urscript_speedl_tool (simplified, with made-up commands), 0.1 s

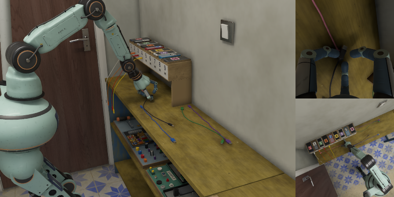R -11 686 1746, 47 84 28, 81 -27 -53, 28, tips 0 -22 132, 19 11 132, -19 12 133. Base. Camera 1460, -2 37 93, 100 5 0

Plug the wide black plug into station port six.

speedl(in_tool([0.003, 0.006, -0.047, 0.00, 0.00, 0.00]), a=5)
rq_move(204)
set_thumb([0.000, 0.000, 0.000])
set_index([0.000, 0.000, 0.000])
set_middle([0.000, 0.000, 0.000])
set_base([0.000, 0.000, 0.00])
